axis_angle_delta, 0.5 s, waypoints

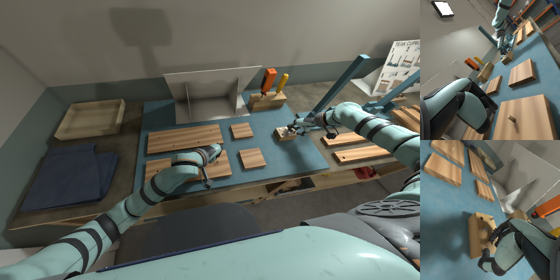R 437 -504 45, 0 0 -100, 71 70 0, 8, tips 14 24 91, 15 54 91, 5 36 62. L 357 -98 87, 21 -25 -95, -61 73 -32, 0, tips 18 -37 68, 15 -39 104, 5 -37 62. Base. Head -10 52. Camera 102 -16 596, 55 -11 -83, -17 -98 1

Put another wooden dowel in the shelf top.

right position: 0.0 0.0 0.0; gripper: 0.2; thumb: 0.0 0.5 0.0; index: 0.0 -0.4 0.1; middle: 0.0 0.0 0.0
left position: 0.0 0.0 0.0; thumb: 0.1 -0.1 0.0; index: 0.0 0.0 0.0; middle: 0.0 0.0 0.0
base: 0.0 0.0 0.0
head: 0.2 -0.1
